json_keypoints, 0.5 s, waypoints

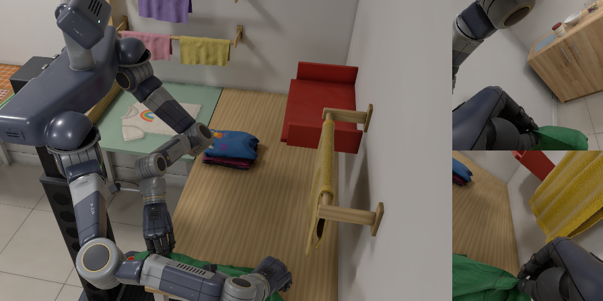R 595 -336 1040, 13 24 -96, 42 87 28, 0, tips 16 43 125, 22 55 126, 3 51 125, -13 47 121, -28 49 109. L 283 -300 1039, 9 -26 -96, -33 91 -27, 0, tips 14 -38 125, 21 -50 126, 2 -48 126, -13 -47 121, -27 -49 109. Base. Camera 591 -945 1982, -13 75 -64, 99 17 0
{"right": {"points": [579.7, -365.7, 1155.3, 590.9, -345.0, 1037.2, 599.3, -327.7, 1042.8], "thumb": [15.8, 43.0, 124.8], "index": [21.8, 54.8, 126.5], "middle": [3.0, 51.2, 125.0], "ring": [-12.9, 47.2, 121.4], "little": [-28.0, 48.6, 109.2]}, "left": {"points": [272.5, -269.4, 1154.7, 280.2, -291.1, 1036.5, 286.7, -309.2, 1042.0], "thumb": [14.4, -38.0, 124.8], "index": [21.3, -50.0, 125.5], "middle": [2.1, -47.5, 125.6], "ring": [-12.9, -47.3, 121.2], "little": [-27.1, -48.9, 108.7]}, "base": [0.0, 0.0, 0.000]}

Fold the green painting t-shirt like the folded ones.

{"right": {"points": [579.9, -365.9, 1199.8, 591.1, -345.1, 1081.7, 599.5, -327.8, 1087.3], "thumb": [19.5, 77.8, 105.7], "index": [19.2, 33.3, 116.5], "middle": [4.9, 42.4, 120.1], "little": [-28.0, 48.5, 109.2]}, "left": {"points": [272.5, -269.2, 1199.0, 280.2, -291.0, 1080.9, 286.7, -309.1, 1086.3], "thumb": [19.1, -72.8, 107.3], "index": [19.2, -31.1, 116.8], "middle": [4.6, -38.4, 120.3], "ring": [-12.8, -47.1, 121.1], "little": [-27.1, -49.3, 109.2]}}
